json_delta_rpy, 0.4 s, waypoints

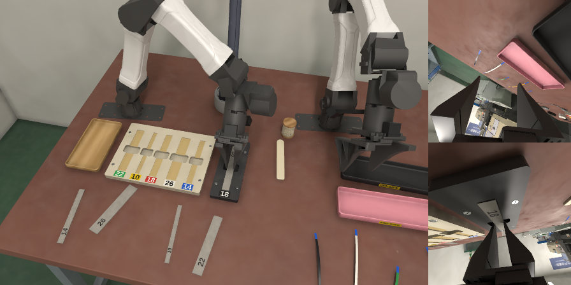R 259 16 22, 65 -6 -76, 14 99 4, 17. L 316 302 122, 62 -1 -78, -28 93 -23, 75. Camera 838 23 767, -66 -6 -75, -9 100 0

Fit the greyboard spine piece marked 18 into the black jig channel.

{"right": {"position": {"x": 0.0, "y": 0.4, "z": -0.3}, "rotation": {"roll": -1.7, "pitch": -0.1, "yaw": 0.2}, "grip": 0.19}}
